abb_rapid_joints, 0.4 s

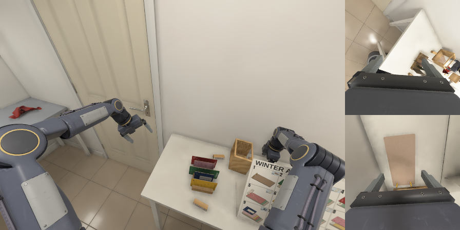R joints 36 56 1 49 -19 64 -94, 533 -558 61, 0 0 -100, -91 42 0, 104. L joints 20 37 31 78 -16 62 -154, 567 169 244, 11 -41 -91, 24 -87 42, 110. Torso joints 567. Base. Camera 61 -1 774, 79 0 -61, 0 -100 0
T_ROB_R: MoveAbsJ [36.2,55.6,0.9,49.2,-18.6,64.4,-94.5], vmax, fine, tool0;
T_ROB_R: g_MoveTo 103.7;
T_ROB_L: MoveAbsJ [19.6,37.3,30.8,78.3,-16.3,62.3,-154.3], vmax, fine, tool0;
T_ROB_L: g_MoveTo 110.0;
Set_torso [566.9];
Set_base [0.0,0.0,0.0];

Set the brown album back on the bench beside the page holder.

T_ROB_R: MoveAbsJ [36.8,58.7,0.5,49.1,-19.0,61.0,-94.2], vmax, fine, tool0;
Set_base [-0.1,0.0,0.0];
